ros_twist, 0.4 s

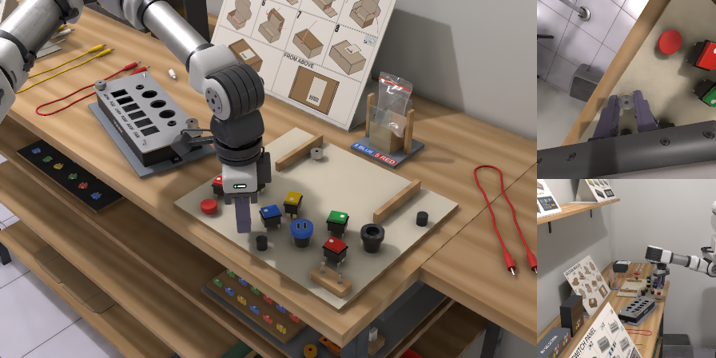R 540 -233 47, 0 1 -100, 72 69 1, 22. Base. Camera -36 -823 736, 59 54 -60, 66 -75 -4

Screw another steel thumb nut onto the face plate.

twist: {linear: {x: 0.070, y: 0.159, z: 0.101}, angular: {x: -0.01, y: -0.01, z: 1.03}}
gripper: {position: 0.000}
cmd_vel: {linear: {x: 0.000, y: 0.000}, angular: {z: 0.000}}
